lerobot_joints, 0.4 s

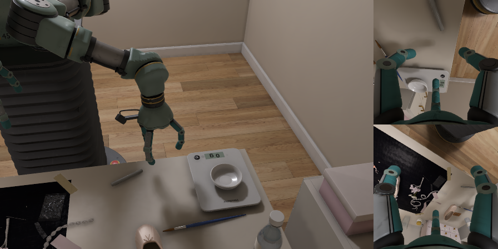R joints 106 16 -87 99 145 -116 33, 446 -17 273, 0 0 -100, 0 100 0, 142, tips 0 -82 147, 71 41 147, -71 41 147. L joints 104 -22 119 111 72 70 103, 465 366 95, 10 7 -99, -86 -50 -12, 94, tips 0 59 147, 46 -26 147, -46 -26 147. Torso joints 304. Camera 1164 290 761, -75 16 -64, 19 98 3
{"right_j1.pos": 106.1, "right_j2.pos": 16.2, "right_j3.pos": -86.8, "right_j4.pos": 99.5, "right_j5.pos": 145.0, "right_j6.pos": -116.2, "right_j7.pos": 33.1, "right_grip.pos": 100, "right_thumb_x.pos": 0.0, "right_thumb_y.pos": -81.8, "right_thumb_z.pos": 146.7, "right_index_x.pos": 70.7, "right_index_y.pos": 40.8, "right_index_z.pos": 146.7, "right_middle_x.pos": -70.7, "right_middle_y.pos": 40.8, "right_middle_z.pos": 146.7, "left_j1.pos": 104.4, "left_j2.pos": -22.1, "left_j3.pos": 118.6, "left_j4.pos": 111.1, "left_j5.pos": 72.3, "left_j6.pos": 70.3, "left_j7.pos": 103.0, "left_grip.pos": 66, "left_thumb_x.pos": 0.0, "left_thumb_y.pos": 59.0, "left_thumb_z.pos": 146.9, "left_index_x.pos": 45.6, "left_index_y.pos": -26.4, "left_index_z.pos": 146.9, "left_middle_x.pos": -46.1, "left_middle_y.pos": -26.4, "left_middle_z.pos": 146.9, "t1.pos": 304.0}

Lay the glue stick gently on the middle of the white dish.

{"right_j1.pos": 106.1, "right_j2.pos": 17.1, "right_j3.pos": -86.9, "right_j4.pos": 100.1, "right_j5.pos": 145.2, "right_j6.pos": -116.4, "right_j7.pos": 33.0, "right_grip.pos": 100, "right_thumb_x.pos": 0.0, "right_thumb_y.pos": -81.8, "right_thumb_z.pos": 146.7, "right_index_x.pos": 70.7, "right_index_y.pos": 40.8, "right_index_z.pos": 146.8, "right_middle_x.pos": -70.7, "right_middle_y.pos": 40.8, "right_middle_z.pos": 146.8, "left_j1.pos": 106.3, "left_j2.pos": -23.8, "left_j3.pos": 131.4, "left_j4.pos": 106.5, "left_j5.pos": 67.4, "left_j6.pos": 62.0, "left_j7.pos": 111.7, "left_grip.pos": 44, "left_thumb_x.pos": 0.0, "left_thumb_y.pos": 46.2, "left_thumb_z.pos": 146.9, "left_index_x.pos": 29.6, "left_index_y.pos": -16.9, "left_index_z.pos": 135.4, "left_middle_x.pos": -30.0, "left_middle_y.pos": -16.9, "left_middle_z.pos": 135.5, "t1.pos": 304.4}
